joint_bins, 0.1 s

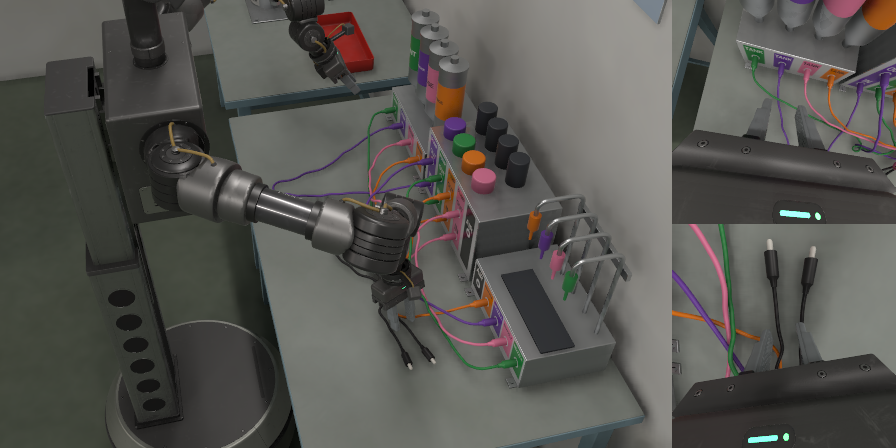R joints 87 37 -120 102 -68 -20 41, 493 -348 38, 10 -22 -97, -91 -41 0, 33. L joints 111 45 -124 128 -59 -33 -14, 538 299 220, 57 0 -82, 0 -100 0, 34. Torso joints 787. Base. Camera 110 -1380 1420, 16 69 -70, 97 -23 -1

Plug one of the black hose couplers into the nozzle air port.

132 124 123 130 119 120 138 82 129 128 128 128 127 129 128 78 127 128 128 128
